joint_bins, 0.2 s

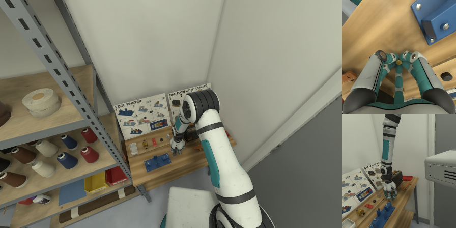R joints -25 57 104 0 19 -4, 504 207 15, 0 0 -100, 88 48 0, 14, tips 0 -15 146, 14 -4 146, 9 12 146, -9 12 146, -15 -5 146. Torso joints 829. Base. Camera 21 198 953, 66 8 -75, 12 -99 0

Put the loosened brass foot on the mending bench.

128 128 128 128 128 130 22 128 125 130 134 126 130 130 130 130 126 132 130 123 127 130 128 128 128 128
